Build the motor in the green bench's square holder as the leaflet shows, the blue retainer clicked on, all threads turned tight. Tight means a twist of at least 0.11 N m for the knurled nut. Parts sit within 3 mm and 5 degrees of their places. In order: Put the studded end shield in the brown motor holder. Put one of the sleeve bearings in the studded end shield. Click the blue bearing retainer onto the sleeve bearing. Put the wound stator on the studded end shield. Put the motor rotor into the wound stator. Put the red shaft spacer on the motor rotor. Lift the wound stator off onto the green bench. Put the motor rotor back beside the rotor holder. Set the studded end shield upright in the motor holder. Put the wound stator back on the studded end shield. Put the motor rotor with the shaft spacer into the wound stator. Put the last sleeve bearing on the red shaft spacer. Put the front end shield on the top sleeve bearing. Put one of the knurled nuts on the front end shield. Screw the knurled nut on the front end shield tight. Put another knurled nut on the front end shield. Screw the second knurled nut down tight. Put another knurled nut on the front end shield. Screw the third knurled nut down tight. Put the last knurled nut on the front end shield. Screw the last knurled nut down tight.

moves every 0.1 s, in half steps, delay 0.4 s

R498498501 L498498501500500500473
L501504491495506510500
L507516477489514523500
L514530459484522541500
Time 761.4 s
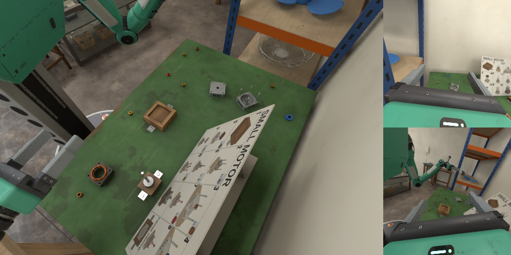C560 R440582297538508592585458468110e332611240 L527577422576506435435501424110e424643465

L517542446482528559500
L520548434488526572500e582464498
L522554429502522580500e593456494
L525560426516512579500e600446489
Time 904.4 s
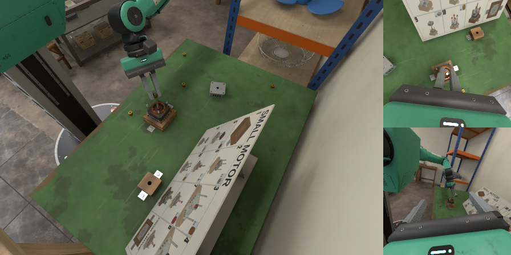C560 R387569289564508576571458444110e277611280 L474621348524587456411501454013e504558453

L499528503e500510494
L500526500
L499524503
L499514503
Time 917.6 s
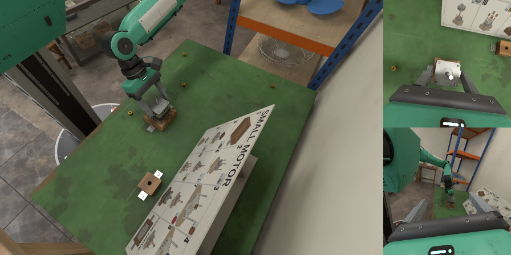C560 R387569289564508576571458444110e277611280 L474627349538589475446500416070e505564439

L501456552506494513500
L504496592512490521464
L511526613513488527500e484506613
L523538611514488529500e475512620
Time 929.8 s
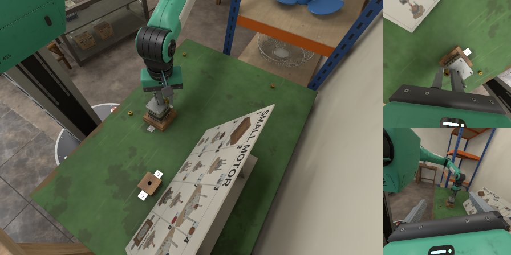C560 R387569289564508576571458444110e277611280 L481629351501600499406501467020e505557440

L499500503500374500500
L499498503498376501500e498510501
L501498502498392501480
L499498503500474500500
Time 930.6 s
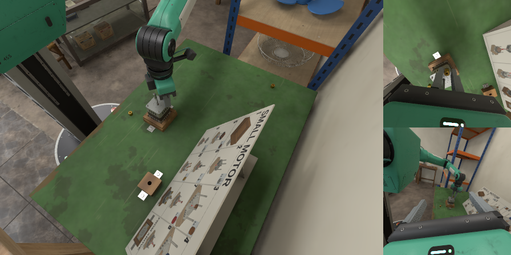C560 R387569289564508576571458444110e277611280 L481629351502600499544498410013e505562441

L498500501499626498500e501486496
L498500501500626500500
L498500501499624498500
L498500501499624498500
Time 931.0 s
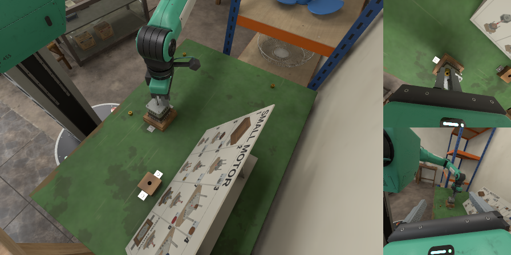C560 R387569289564508576571458444110e277611280 L481629351501600499467499406013e505559441

L498500501500624500500e501490497
L498500501500624500500
L498500501499624498500
L498500501499626498500e501488496
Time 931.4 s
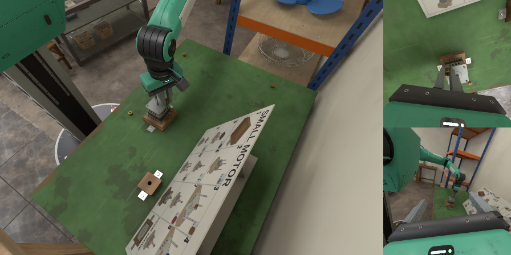C560 R387569289564508576571458444110e277610281 L481629351502600499406501467013e505557440

L498500501499626498500
L498500501499624498500
L498500501499624498500
L498500501500624500500e502490493
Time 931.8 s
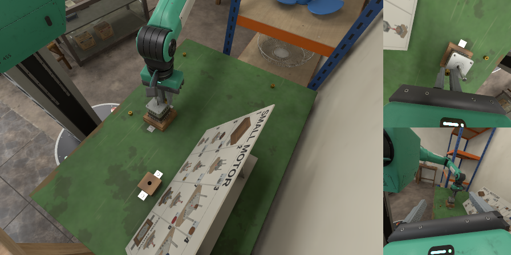C560 R387569289564508576571458444110e277611280 L481629351501600499415502553013e505554440

L498500501500626500500
L498500501499626498500
L498498501499624498500
L498498501499624498500e499488492
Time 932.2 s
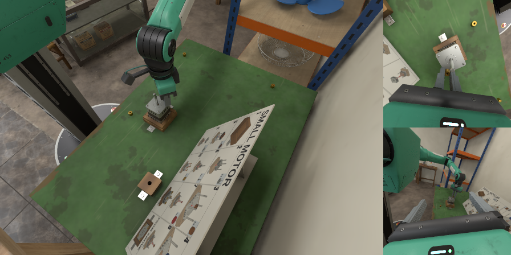C560 R387569289564508576571458444110e277611280 L481629351502600499488501599013e505553439

L498498501500624500500
L498498501500624500500
L498498501499616498500
L498498501499576498500
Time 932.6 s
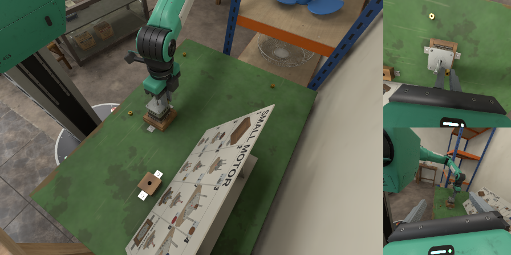C560 R387569289564508576571458444110e277611280 L481629351502600499570500571013e505551439

hold
hold
L498498501500500500500
hold
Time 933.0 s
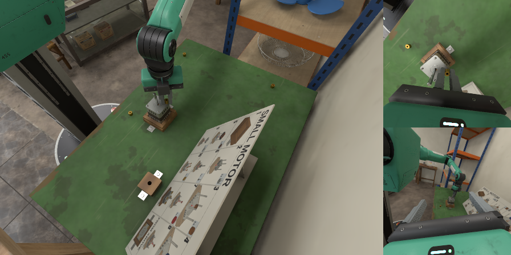C560 R387569289564508576571458444110e277610281 L481629351501600499600499495013e505550438

hold
L498498501500448500510
L499498503500398500507
L499498503498376501500
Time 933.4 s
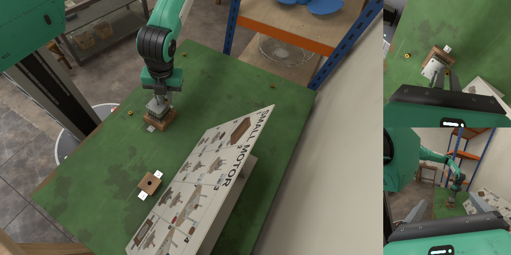C560 R387569289564508576571458444110e277610281 L481629351501600499599499489013e505550438

L499500503498376501500e500506500
L499500503499376503500
L501498502501374502500
L501498504500374500500
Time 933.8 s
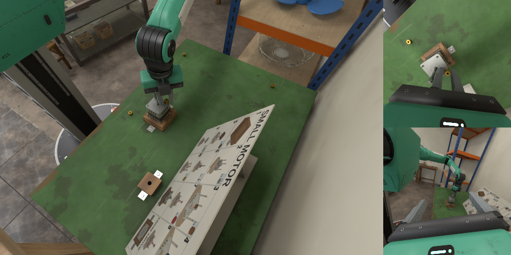C560 R387569289564508576571458444110e277610281 L481629351502600499584499554020e505552439

L499498503500376500500
L499498503498376501500e499510504
Re501498497 L499498503498374501500
L499500504498374501500e499508504
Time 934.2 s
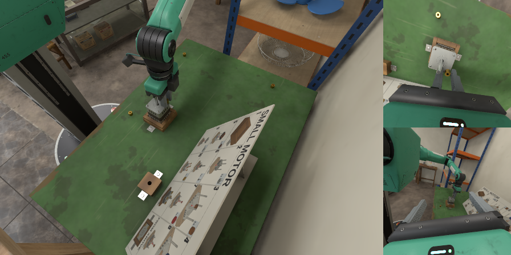C560 R387569289564508576571458444110e277610281 L481629351502600499521500598020e505553439

Re502504493 L499500503498376501500
L500496500498376501500e499506498
L499502503501376502500
L501498502501374502500
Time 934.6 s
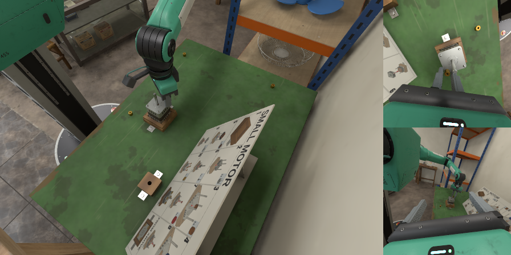C560 R387570289564508576571458444110e276610281 L481630351501600499436502577020e505556440

L499500503500374500500
L499498503498376501500e499512503
L499498503498376501500
L499498503500374500500
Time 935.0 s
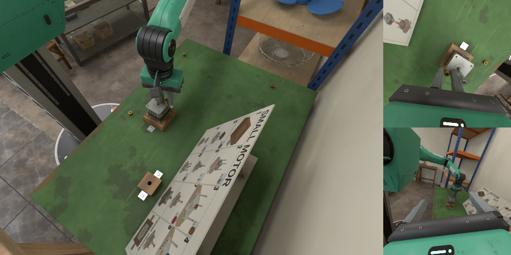C560 R387569289564508576571458444110e277610281 L481630351501600499400501499020e505558440

L499498503500376500500e499510496
L499498503500376500500
L499498503498376501500
L499500503498374501500
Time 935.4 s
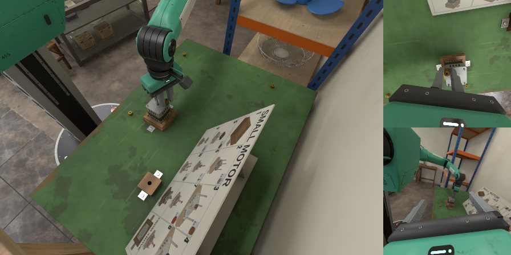C560 R387569289564508576571458444110e276610281 L481629351501600499439500421020e505561441

L501500502500392500480e499510498
L501498502500474500500
L499498503500566500500
L499498503500614500500
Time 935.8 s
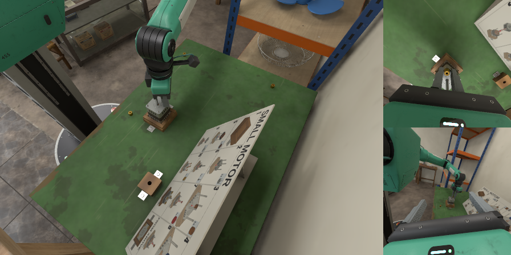C560 R387569289564508576571458444110e277610281 L481629351502600499534498406016e504564441

L499498503500624500500e502480493
L501498502499626498500
L500498500499626498500
L500498500499624498500
